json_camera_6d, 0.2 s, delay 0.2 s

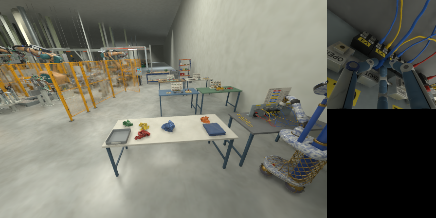R 2146 -11 2033, 2 77 64, -98 14 -12, 10, tips 0 -17 146, 9 9 145, -5 8 143. Base. Camera 1149, -4 -90 -43
{"arm": {"position": [2.146, -0.011, 2.033], "rotation": [0.183, 0.628, -0.757, -0.983, 0.136, -0.125], "gripper": 0.010, "thumb": [0.000, -0.017, 0.146], "index": [0.009, 0.009, 0.145], "middle": [-0.005, 0.008, 0.143]}, "base": [0.000, 0.000, 0.000]}

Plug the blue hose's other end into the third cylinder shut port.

{"arm": {"position": [2.151, -0.011, 1.999], "rotation": [0.113, 0.626, -0.772, -0.993, 0.092, -0.071], "gripper": 0.030, "thumb": [0.000, -0.025, 0.146], "index": [0.020, 0.013, 0.146], "middle": [-0.018, 0.014, 0.145]}, "base": [0.000, 0.000, 0.000]}
